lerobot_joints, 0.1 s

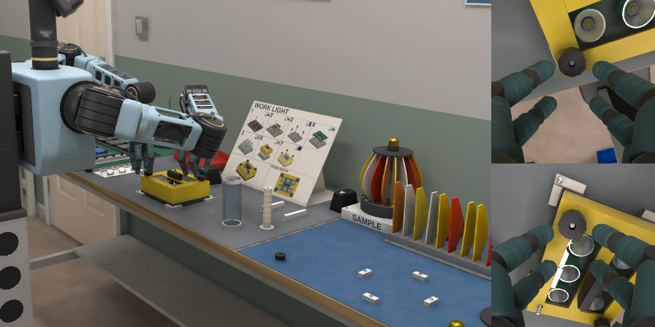R joints 71 10 -71 79 -112 101 42, 494 0 88, 0 0 -100, -93 -36 0, 31, tips 18 -24 131, 19 24 131, -19 24 131, -19 -24 131. L joints 104 42 -111 122 -87 75 -32, 385 122 89, 0 0 -100, -32 -95 0, 31, tips 18 24 131, 19 -23 131, -19 -23 131, -19 24 131. Torso joints 653. Base. Camera -575 -1484 604, 63 74 -26, 77 -64 2
{"right_j1.pos": 71.1, "right_j2.pos": 9.9, "right_j3.pos": -70.6, "right_j4.pos": 78.8, "right_j5.pos": -112.1, "right_j6.pos": 101.2, "right_j7.pos": 42.2, "right_grip.pos": 28, "right_thumb_x.pos": 18.3, "right_thumb_y.pos": -23.5, "right_thumb_z.pos": 131.2, "right_index_x.pos": 18.6, "right_index_y.pos": 23.5, "right_index_z.pos": 130.8, "right_middle_x.pos": -18.6, "right_middle_y.pos": 23.6, "right_middle_z.pos": 131.2, "right_ring_x.pos": -18.6, "right_ring_y.pos": -23.6, "right_ring_z.pos": 131.2, "left_j1.pos": 104.3, "left_j2.pos": 42.4, "left_j3.pos": -110.6, "left_j4.pos": 121.5, "left_j5.pos": -86.8, "left_j6.pos": 75.4, "left_j7.pos": -31.9, "left_grip.pos": 27, "left_thumb_x.pos": 18.5, "left_thumb_y.pos": 23.5, "left_thumb_z.pos": 131.0, "left_index_x.pos": 18.6, "left_index_y.pos": -23.4, "left_index_z.pos": 131.2, "left_middle_x.pos": -18.6, "left_middle_y.pos": -23.2, "left_middle_z.pos": 131.3, "left_ring_x.pos": -18.6, "left_ring_y.pos": 23.5, "left_ring_z.pos": 131.0, "t1.pos": 652.7, "forward.pos": 0.0, "left.pos": 0.0, "turn_left.pos": 0.0}

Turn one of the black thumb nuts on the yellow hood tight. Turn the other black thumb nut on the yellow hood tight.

{"right_j1.pos": 72.9, "right_j2.pos": 12.8, "right_j3.pos": -73.4, "right_j4.pos": 82.7, "right_j5.pos": -108.7, "right_j6.pos": 99.8, "right_j7.pos": 9.1, "right_grip.pos": 28, "right_thumb_x.pos": 18.3, "right_thumb_y.pos": -23.5, "right_thumb_z.pos": 131.3, "right_index_x.pos": 18.6, "right_index_y.pos": 23.4, "right_index_z.pos": 130.8, "right_middle_x.pos": -18.6, "right_middle_y.pos": 23.4, "right_middle_z.pos": 130.5, "right_ring_x.pos": -18.6, "right_ring_y.pos": -23.5, "right_ring_z.pos": 130.5, "left_j1.pos": 104.7, "left_j2.pos": 39.9, "left_j3.pos": -110.4, "left_j4.pos": 120.5, "left_j5.pos": -85.8, "left_j6.pos": 75.1, "left_j7.pos": 5.8, "left_grip.pos": 28, "left_thumb_x.pos": 18.5, "left_thumb_y.pos": 23.9, "left_thumb_z.pos": 131.0, "left_index_x.pos": 18.6, "left_index_y.pos": -23.4, "left_index_z.pos": 131.1, "left_middle_x.pos": -18.6, "left_middle_y.pos": -22.3, "left_middle_z.pos": 130.6, "left_ring_x.pos": -18.6, "left_ring_y.pos": 22.8, "left_ring_z.pos": 130.7, "t1.pos": 651.4, "forward.pos": 0.2, "left.pos": -0.2, "turn_left.pos": 0.0}
